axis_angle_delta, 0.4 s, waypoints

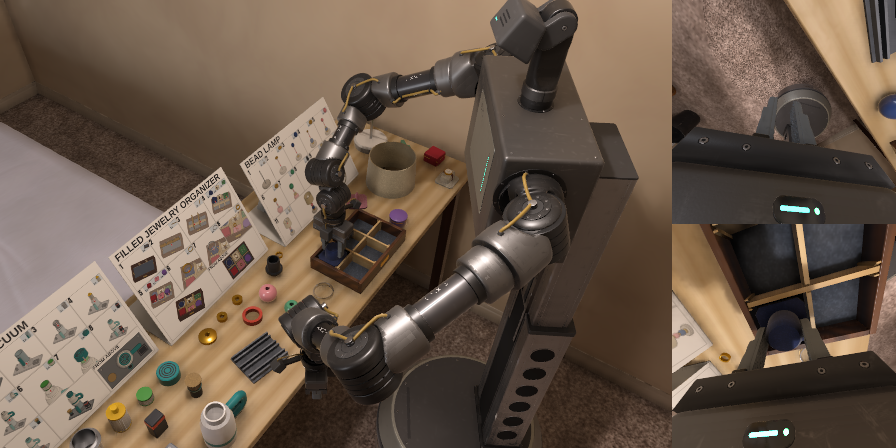R 453 -192 70, 0 0 -100, -84 54 0, 46. L 457 303 132, 0 0 -100, 8 -100 0, 20. Base. Camera 378 1030 1410, 4 -70 -71, -100 -6 1

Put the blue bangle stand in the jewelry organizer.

right position: 0.0 0.0 -2.6; rotation: 0.20 -0.98 0.06 0.2; gripper: 4.0
left position: 0.0 0.0 0.0; rotation: -0.09 -1.00 -0.05 0.1
base: 0.0 0.0 0.0
